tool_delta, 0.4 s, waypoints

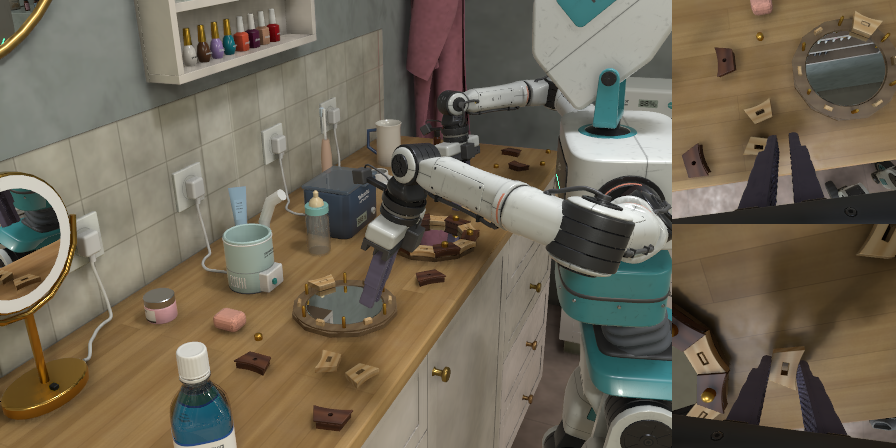R 290 680 1693, 9 99 -10, 73 0 69, 33. L 31 586 1057, -29 95 15, 48 0 88, 14. Base. Camera 715, -2 39 92, 100 5 0

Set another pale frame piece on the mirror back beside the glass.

R490405395507524492492 L500500500
